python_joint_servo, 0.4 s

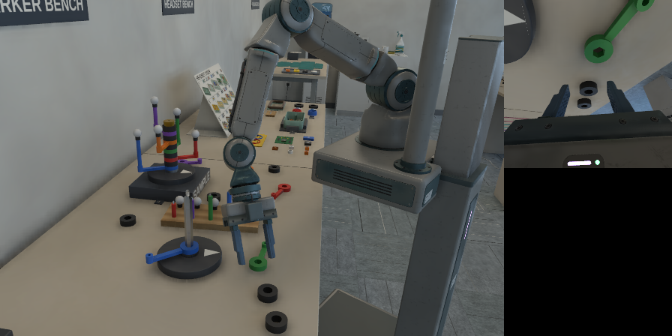R joints -57 56 23 101 28 23 73, 98 546 55, -44 23 -87, -48 -88 1, 59. Torso joints 603. Base. Camera -360 1142 563, 58 -72 -37, -77 -63 3
arm.servo_j([-1.003, 0.983, 0.401, 1.765, 0.483, 0.401, 1.279])
arm.gripper.move(0.059)
torso.move(0.603)
base.move(0.000, 0.000, 0.000)

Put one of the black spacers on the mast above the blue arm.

arm.servo_j([-1.137, 1.052, 0.387, 1.591, 0.354, 0.566, 1.276])
